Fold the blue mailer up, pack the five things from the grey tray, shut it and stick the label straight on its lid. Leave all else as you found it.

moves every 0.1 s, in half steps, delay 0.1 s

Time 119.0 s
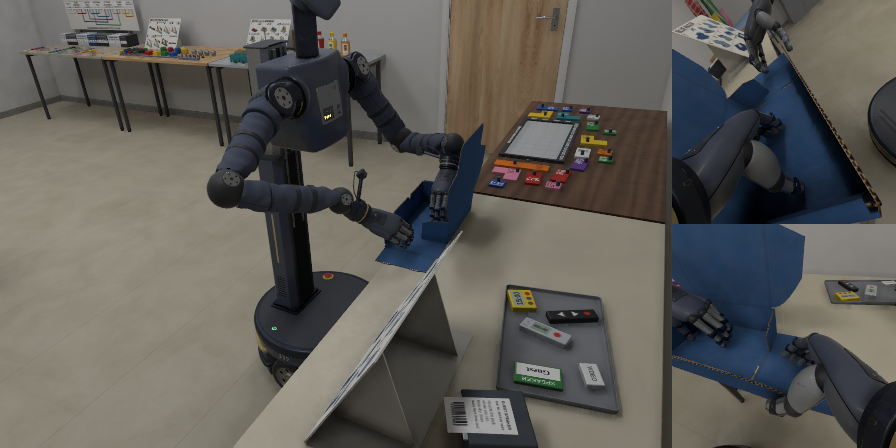C529 R534691576530578554588500452070t515504624i521589625m504589625r487590621l473591608e428629532 L570697620501600497540502591085t515504624i521403625m504404626r488403622l472404607e551668711

R564506488e554516495
R566502501e556522500 Lm500496500
R561502518t501502501
R554502535
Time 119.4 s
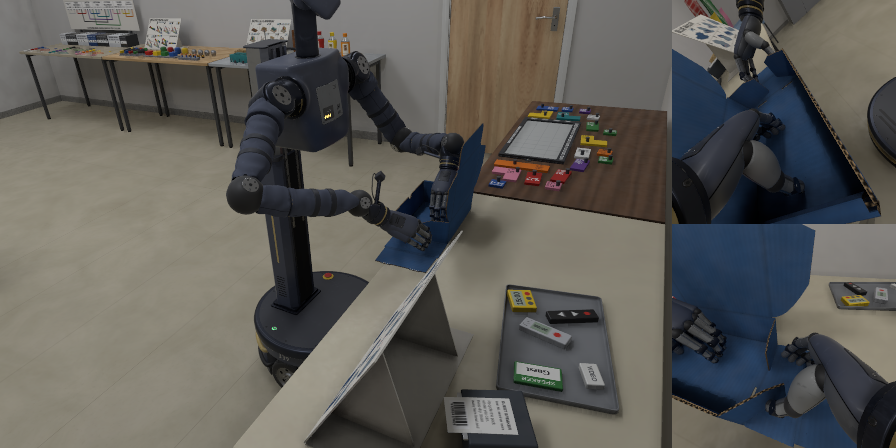C529 R547691576529579554588500452071t514503624i521589625m504589625r487590621l473591608e440634531 L570697620501600498540502591085t515503624i521403625m504403625r488403622l472404607e551668711

R544502549t501502501
R533502558 Lt499492501
R517502561t501502500
R498502562t502502500 Lm499497501
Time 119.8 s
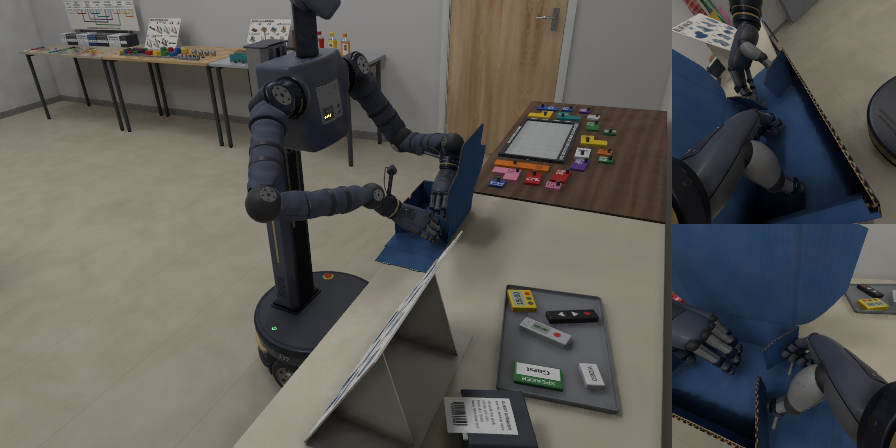C529 R554691588529579554588500452069t514505625i521589625m504589625r487590621l473591608e448643536 L571697620501600498540501591085t515503624i521403625m504403625r488403622l472404607e551668711

R490502547
R496502522t502499500 Lt499492501
hold
Rt501498500
